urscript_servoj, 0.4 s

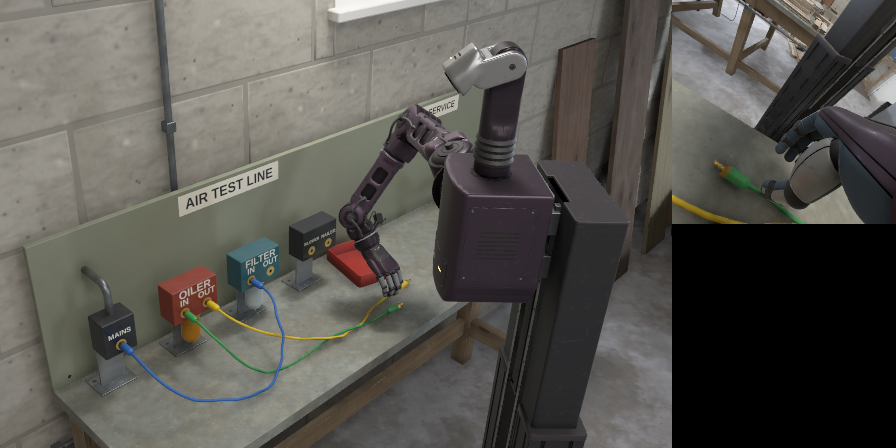R joints 66 85 -123 96 -68 62 46, 155 -408 89, -12 -10 -99, -66 75 0, 30, tips 13 18 104, 18 60 105, 3 60 105, -10 61 102, -23 63 92. Torso joints 809. Base. Camera 347 1103 1096, -3 -87 -48, -100 2 3
servoj([1.1434, 1.4900, -2.1474, 1.6726, -1.1873, 1.0855, 0.7944])
rq_move(161)
set_thumb([0.013, 0.018, 0.104])
set_index([0.018, 0.060, 0.105])
set_middle([0.003, 0.060, 0.105])
set_ring([-0.010, 0.061, 0.102])
set_little([-0.023, 0.063, 0.092])
set_torso([0.809])
set_base([0.000, 0.000, 0.0000])

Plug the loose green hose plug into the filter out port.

servoj([1.0877, 1.4425, -2.1666, 1.5965, -1.1291, 1.0355, 0.7295])
rq_move(186)
set_thumb([0.013, 0.027, 0.103])
set_index([0.018, 0.057, 0.105])
set_middle([0.003, 0.058, 0.105])
set_ring([-0.010, 0.060, 0.102])
set_little([-0.023, 0.061, 0.092])
set_base([0.000, 0.000, -0.0002])
